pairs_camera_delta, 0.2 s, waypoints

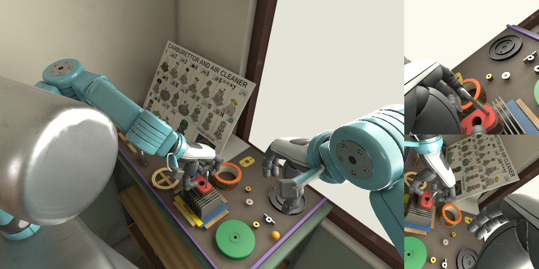R 134 95 449, -4 76 64, -16 -64 75, 64, tips 15 7 125, 21 86 126, 4 86 126. L 4 119 646, 8 82 57, -78 41 -47, 25, tips 16 -19 106, 17 -74 107, 6 -43 74. Base. Camera 620, 4 -77 -64

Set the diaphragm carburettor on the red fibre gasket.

R: position x=+0 y=+0 z=+0 grip=-1 thumb thumb_x=+0 thumb_y=+0 thumb_z=+0 index index_x=+0 index_y=+0 index_z=+0 middle middle_x=+0 middle_y=+0 middle_z=+0 | L: position x=+1 y=-27 z=-22 rotation rx=+0.0 ry=+0.0 rz=+0.1 grip=+1 thumb thumb_x=+0 thumb_y=+0 thumb_z=+0 index index_x=+0 index_y=+0 index_z=+0 middle middle_x=+0 middle_y=+0 middle_z=+0 | base forward=+0 left=+0 turn_left=+0.0
